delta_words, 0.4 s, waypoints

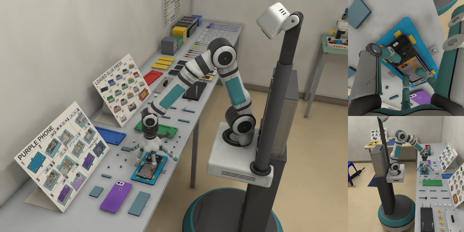R -102 1002 1068, -1 100 -3, -32 -3 -95, 45, tips 0 -31 133, 113 -37 129, 18 25 133, -18 25 133, -113 -36 129. Base. Camera 1033, 0 57 82, 100 -1 0

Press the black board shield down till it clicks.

R left 1 down 21 near 10 tipnear 1 tipleft 1 close 1t500501500i500500500m500500500r500500500l501500500 B500500500
